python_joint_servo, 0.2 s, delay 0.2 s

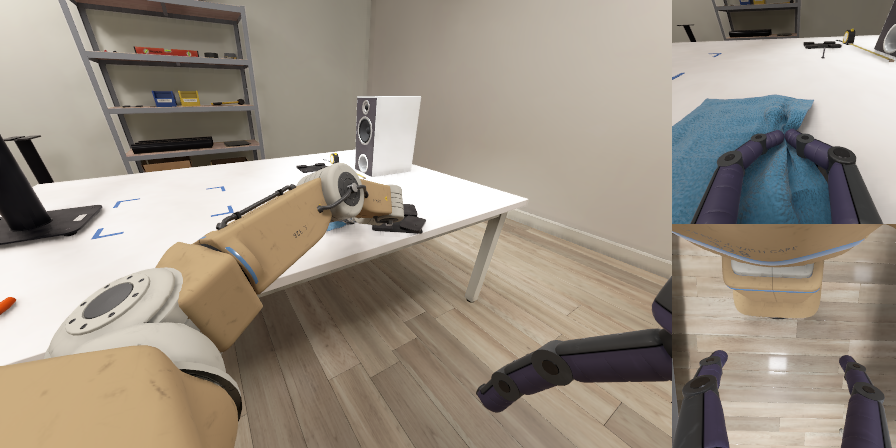R joints 159 -19 -115 56 84 115 -122, 316 44 187, -16 0 -99, 0 100 0, 126, tips 0 -74 146, 0 74 147. L joints -53 146 18 45 -68 -14 -72, 516 769 10, -2 93 -38, 100 2 1, 0, tips 0 9 144, 0 -7 143. Torso joints 35. Camera 179 83 361, 41 79 -46, 89 -46 0
right.servo_j([2.766, -0.324, -2.001, 0.971, 1.468, 1.999, -2.135])
right.gripper.move(0.126)
right.move_thumb(0.000, -0.074, 0.146)
right.move_index(0.000, 0.074, 0.147)
left.servo_j([-0.925, 2.553, 0.322, 0.783, -1.195, -0.248, -1.251])
left.gripper.move(0.000)
left.move_thumb(0.000, 0.009, 0.144)
left.move_index(0.000, -0.007, 0.143)
torso.move(0.035)

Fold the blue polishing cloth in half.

right.servo_j([2.767, -0.323, -2.001, 0.972, 1.470, 1.998, -2.133])
left.servo_j([-0.772, 2.515, 0.313, 0.855, -1.239, -0.199, -1.317])
left.move_thumb(0.000, -0.007, 0.136)
left.move_index(0.000, 0.015, 0.131)
